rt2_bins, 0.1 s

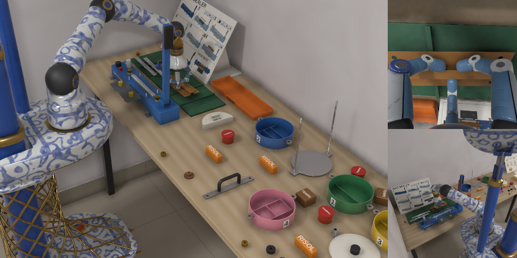R 597 152 23, 0 -6 -100, 48 88 -5, 23, tips 0 -20 132, 15 7 132, -19 11 132. Base. Camera -397 -1643 1245, 42 70 -58, 86 -51 0

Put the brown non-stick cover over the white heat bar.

0 128 128 141 128 128 128 240 128 128 128 128 128 128 128 128 128 128 128 128
